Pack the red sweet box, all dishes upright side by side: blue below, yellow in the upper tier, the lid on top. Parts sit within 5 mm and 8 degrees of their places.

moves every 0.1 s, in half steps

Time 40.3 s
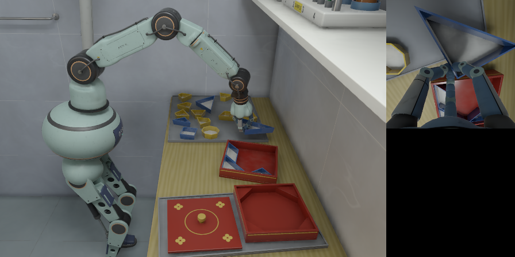C529 R557671552515597519571504429000t500495646i508506647m494503646e479557552

R501500372500466494500
R502500376500466496500
R504502382500468496500
R503502404500474496500
R501500434498482498500
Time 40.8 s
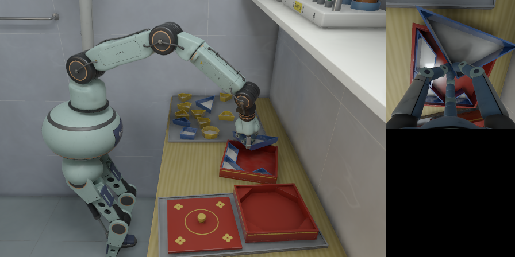C529 R558672522512596524587501451000t500495646i508506647m494503646e479566534

R500500462498490498500
R501500486
R500498498
hold
hold
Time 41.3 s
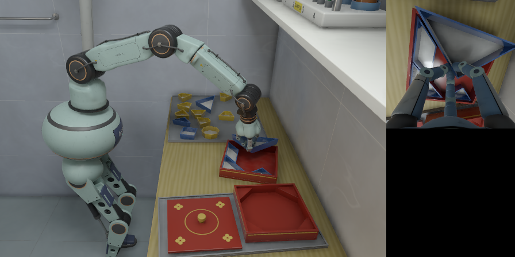C529 R558672519512597523589500454000t500495646i508506647m494503646e479568531

R496510502504496504500
R492522502504494508500
R494530500504496506500
R498528500
R500528500
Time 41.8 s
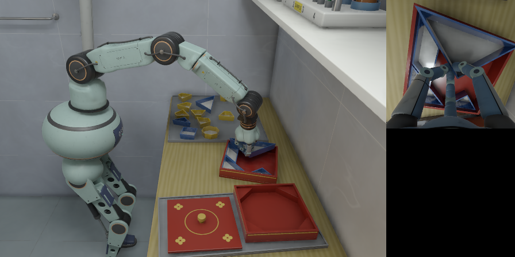C529 R557678519507596526590505456000t500495646i508506647m494503646e481574530

R500528500
R500528500
R500522500
R500512500
hold
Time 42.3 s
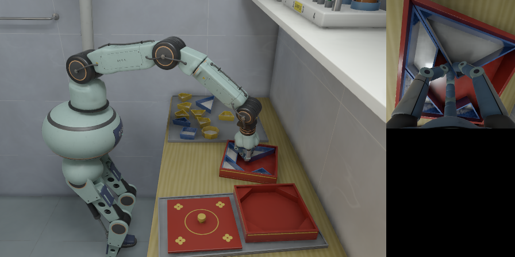C529 R557683519507596526590505457000t500495646i508506647m494503646e482578530

hold
R500502500t500512493i485490490m514492490
Rt500499500i499500500m501500500
Rt500498500i502501500m498501500
Rt500496500i503502500m496502500
Rt500493500i505503499m495503500
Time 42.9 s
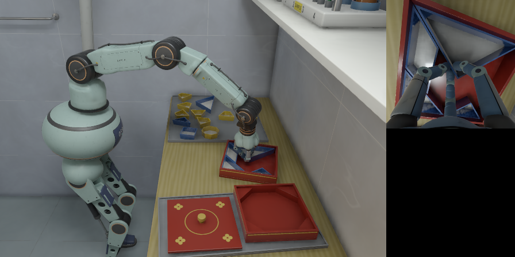C529 R556684519508596526590505456006t500491647i511508647m491504646e482578530

Ri505502499
Rt500495500i502500500m497502501
Ri500499500
R500488500m499501500
R500466500i499499500m499501500
